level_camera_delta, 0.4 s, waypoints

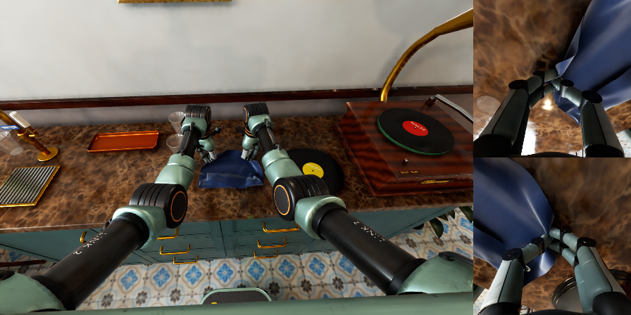R 56 635 508, -3 100 1, 65 1 76, 0, tips 0 -9 145, 12 2 146, -12 1 146. L -117 636 502, 3 100 2, 71 0 -70, 0, tips 0 9 145, 12 -2 146, -12 -2 146. Base. Camera 1559, 0 78 62, 100 0 0

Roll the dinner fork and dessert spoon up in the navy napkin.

R501455473508476519501t500521489i500486492m500485492 L502460476509524482501t500479489i500516491m500514493 B500500500
